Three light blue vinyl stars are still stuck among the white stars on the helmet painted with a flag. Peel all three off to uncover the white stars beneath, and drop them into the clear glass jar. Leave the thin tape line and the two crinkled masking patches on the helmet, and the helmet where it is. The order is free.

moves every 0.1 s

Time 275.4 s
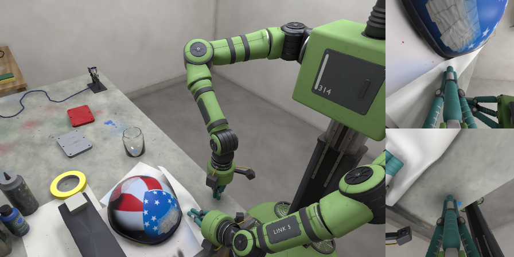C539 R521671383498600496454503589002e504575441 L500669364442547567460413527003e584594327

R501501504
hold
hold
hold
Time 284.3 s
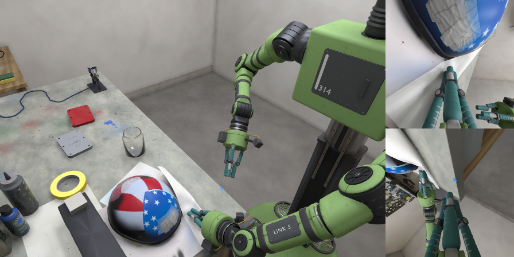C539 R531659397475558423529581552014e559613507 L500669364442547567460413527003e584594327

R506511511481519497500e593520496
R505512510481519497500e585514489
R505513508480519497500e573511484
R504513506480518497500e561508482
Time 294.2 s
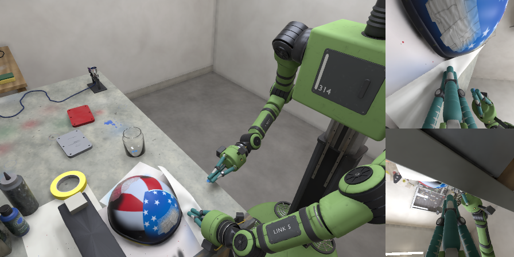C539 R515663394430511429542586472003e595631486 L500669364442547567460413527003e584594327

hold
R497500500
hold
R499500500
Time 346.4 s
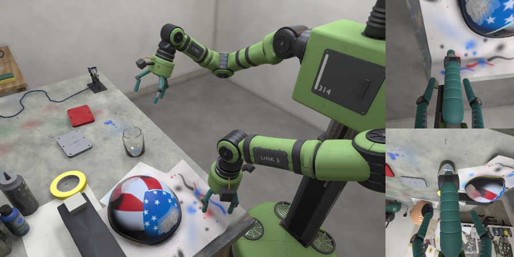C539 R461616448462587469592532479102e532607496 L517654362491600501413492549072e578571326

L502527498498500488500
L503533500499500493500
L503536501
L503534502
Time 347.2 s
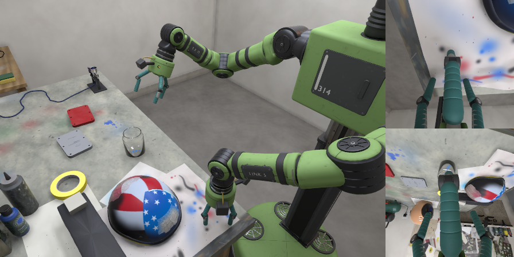C539 R461616448462587468592532479102e532607496 L519670362499600500413500549072e575582334

L498505504
L495502509
L489501516
L485500524e490504529
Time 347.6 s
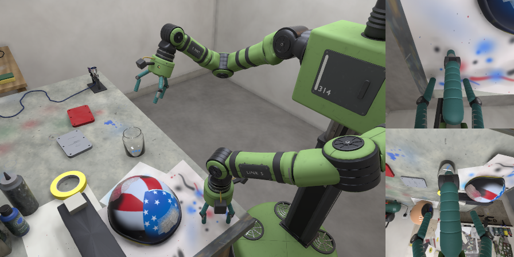C539 R461616448462587468592532479102e532607496 L517671365499600500413500549072e575584337

L481500529e488506538
L479500533
L482500529
L488498522
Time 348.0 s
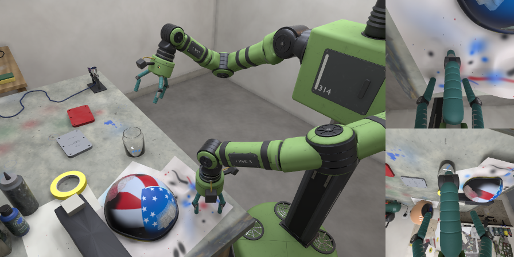C539 R461616448462587468592532479102e532606496 L511671374500600499413500549072e571586348

L495493513
L500486507
L506474503
L513463500
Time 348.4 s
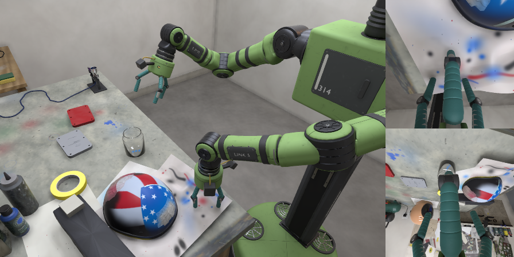C539 R461616448462587468592532479102e532607496 L511666376499600499413500549071e571584350

L520451497e505457461
L525446495
L521456494
L514473495
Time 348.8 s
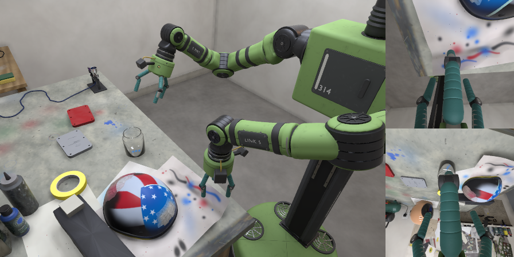C539 R461616448462587468592532479102e532606496 L518652375498600499413499549072e572572338

hold
hold
hold
hold
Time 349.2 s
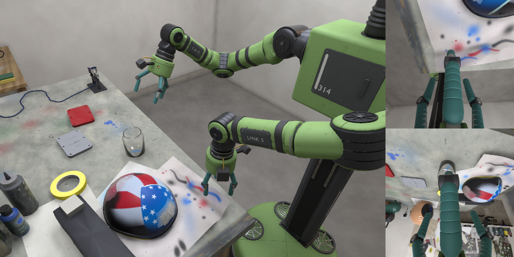C539 R461616448462587468592532479102e532606496 L519650375499600500413500549072e573569336

hold
hold
L493502498
L486506496
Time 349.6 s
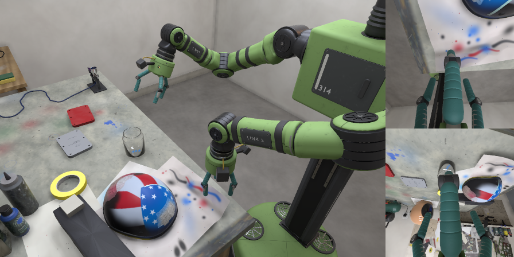C539 R461616448462587468592532479102e532606496 L518650374499600500413500549072e573570336

L478515495
L475524494
L479534496
L485540499
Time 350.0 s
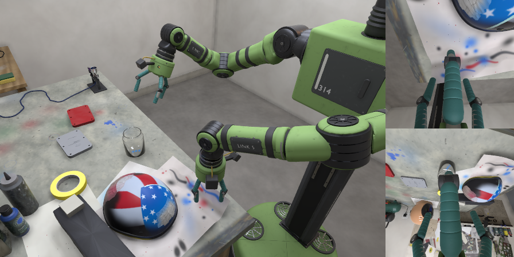C539 R461616448462587468592532479102e532606496 L511657373500600500413500549072e571576343

L492540502
L497536503
L500527503
L501520502
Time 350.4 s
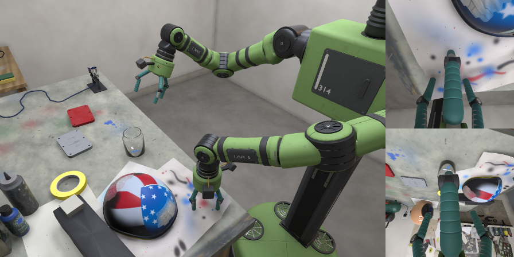C539 R461616448462587468592532479102e532606496 L510668374500600500413500549072e571584349

L501514502
L501509501
L502506499
L502503497
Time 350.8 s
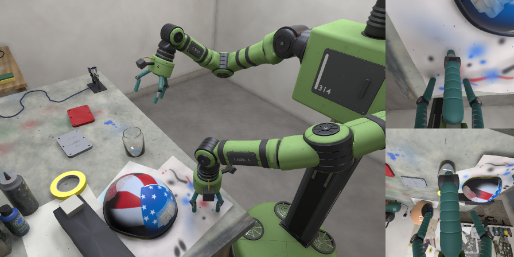C539 R461616448462587468592532479102e532606496 L510671374499600500413500549072e571587351

L504501493
L505500491
L506500489
L506500490
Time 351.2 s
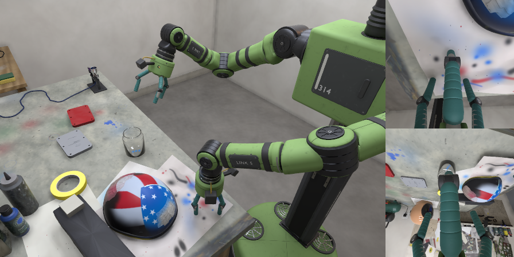C539 R461616448462587468592532479102e532606496 L512671371499600499413500549072e572586348

L504500492e501495491
hold
hold
hold
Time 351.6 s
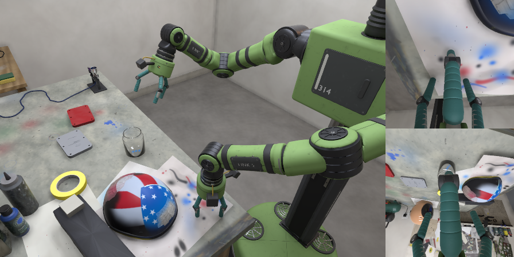C539 R461616448462587468592532479102e532606496 L513671370499600500413500549072e572585345

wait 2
L500501500
hold
L501501498
L502501497
L504501494
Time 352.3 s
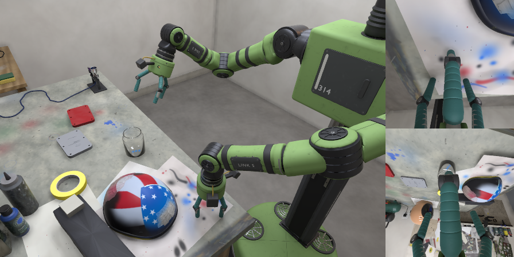C539 R461616448462587468592532479102e532606496 L513671370499600500413500549072e572585345

L505500491
L505500490
L505500490
L504500493
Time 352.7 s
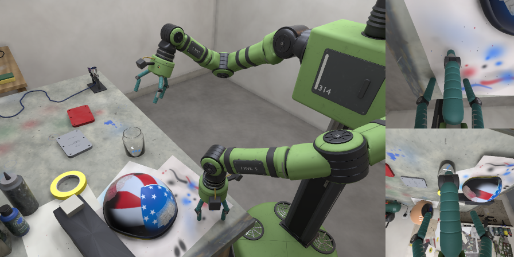C539 R461616448462587468592532479102e532606496 L514671367499600500413499549072e573585342

hold
hold
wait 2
L500502499
L500503499
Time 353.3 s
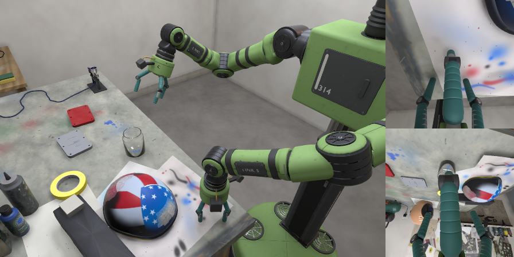C539 R461616448462587468592532479102e532606496 L515671366499600500413500549072e573584340

L501503498
L502503497
L503503495
L504502492
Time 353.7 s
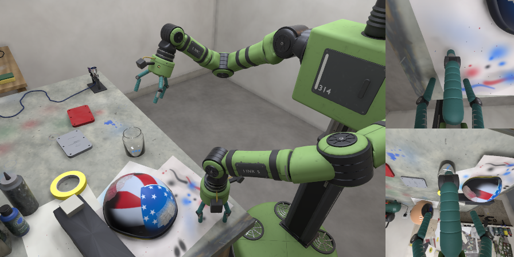C539 R461616448462587468592532479102e532606496 L515671365499600500413499549073e574585340

L505502490
L506502490
L505502492
hold
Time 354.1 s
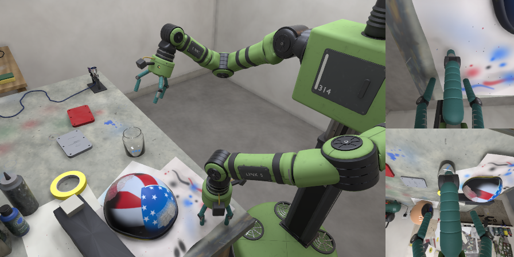C539 R461616448462587468592532479102e532606496 L516671363499600500413499548073e575584337

hold
hold
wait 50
L503502498
L505502497
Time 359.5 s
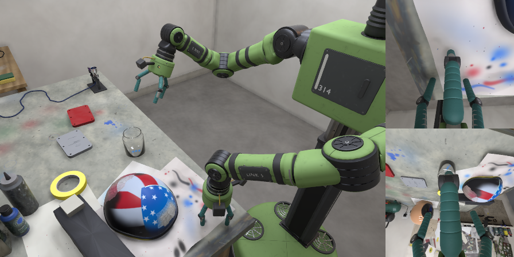C539 R461616448462587468592532479102e532606496 L517671363499600500412499548072e575584337

L508502496
L510502495
L510502494
L510502494
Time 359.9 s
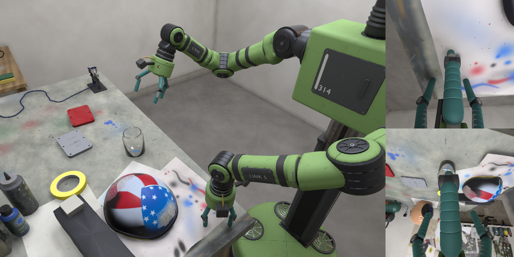C539 R461616448462587468592532479102e532606496 L519671362499600500412499548072e576583334

hold
hold
hold
hold
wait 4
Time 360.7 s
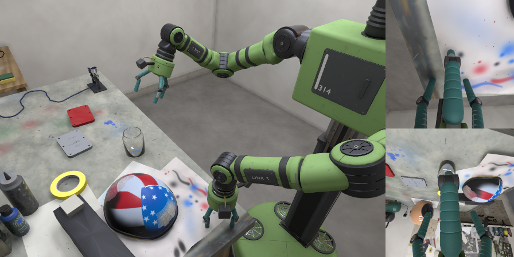C539 R461616448462587468592532479102e532606496 L520671361499600500412499548072e577583332

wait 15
R496500489499507497460 L501498499
R490500478498514493460e482483495 L502492499
R483503463496520490460e472480485 L502481499e499484494
R477506453496522489460e466484471 L503471500e501476491
